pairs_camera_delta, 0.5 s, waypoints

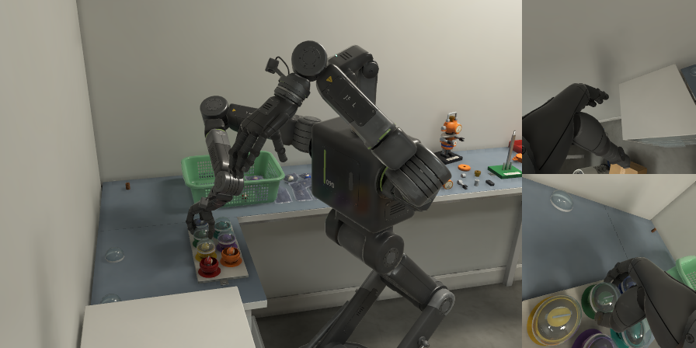R -190 187 1732, 0 91 42, -84 -22 50, 49, tips 14 13 124, 24 77 125, 5 78 124, -10 43 56, -22 41 51. L -4 -22 1081, -1 91 42, 84 -22 49, 96, tips 15 12 123, 21 -106 124, 4 -106 125, -13 -107 122, -28 -104 102. Base. Camera 952, 0 -91 -42

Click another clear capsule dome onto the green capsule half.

R: position x=+1 y=-3 z=-1 rotation rx=+0.1 ry=+0.2 rz=-0.8 grip=-15 thumb thumb_x=+4 thumb_y=+37 thumb_z=-10 index index_x=-2 index_y=-17 index_z=-3 middle middle_x=+0 middle_y=-19 middle_z=-4 ring ring_x=+0 ring_y=-1 ring_z=+0 little little_x=+0 little_y=+0 little_z=+0 | L: position x=-4 y=+1 z=+0 rotation rx=+0.0 ry=+0.1 rz=-0.1 | base forward=+0 left=+0 turn_left=+0.0
